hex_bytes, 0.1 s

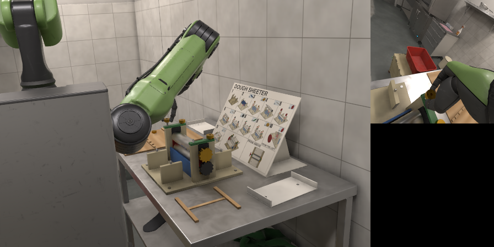R -94 348 1263, -2 100 1, -90 -2 43, 10, tips 14 29 124, 15 64 125, 7 45 63, -11 43 56. Base. Camera 533, -2 28 96, 100 6 0

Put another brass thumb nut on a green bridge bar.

7FC803812800800800FFF800800800800800800800800800800800800800800800
